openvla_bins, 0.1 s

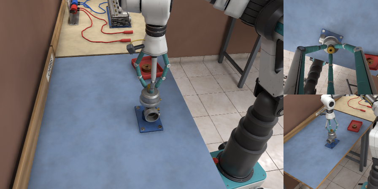R 32 -27 774, -4 75 66, 0 -66 75, 30, tips 0 -21 199, 19 10 200, -19 11 200. Camera 647, 4 -75 -66

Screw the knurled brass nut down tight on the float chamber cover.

128 128 128 130 98 102 44 128 128 128 128 128 128 128 128 128
